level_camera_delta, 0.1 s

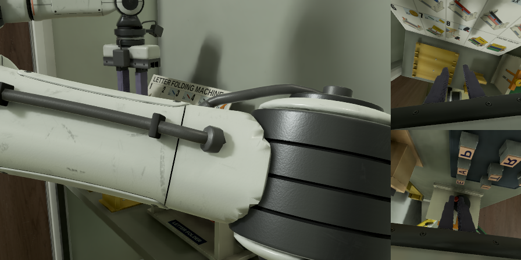R 112 348 617, -44 57 69, -81 7 -58, 9. L -144 236 975, 0 100 0, 86 0 -51, 35. Base. Camera 1140, 0 27 96, 100 0 0

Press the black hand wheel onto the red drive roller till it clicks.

R486500517501500501491 L500501501500500500500 B500500500
